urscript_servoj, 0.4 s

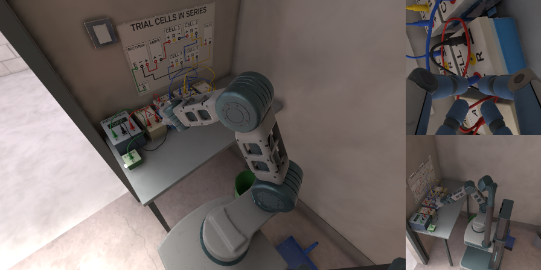R joints 89 -113 24 110 28 3 -104, 603 -99 127, 74 -19 -65, -21 84 -49, 28, tips 0 -21 157, 21 0 157, 0 26 159, -21 0 157. Torso joints 529. Base. Head -34 50. Camera 4 120 696, 53 -36 -77, -56 -83 0
servoj([1.5541, -1.9746, 0.4235, 1.9195, 0.4940, 0.0457, -1.8219])
rq_move(210)
set_thumb([0.000, -0.021, 0.157])
set_index([0.021, 0.000, 0.157])
set_middle([0.000, 0.026, 0.159])
set_ring([-0.021, 0.000, 0.157])
set_torso([0.529])
set_base([0.000, 0.000, 0.0000])
set_head([-0.5921, 0.8726])

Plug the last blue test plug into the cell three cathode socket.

servoj([1.6143, -2.0265, 0.3008, 1.8416, 0.5160, 0.3805, -1.4566])
rq_move(217)
set_middle([0.000, 0.022, 0.158])
set_ring([-0.022, 0.000, 0.157])
set_base([0.000, 0.000, -0.0002])
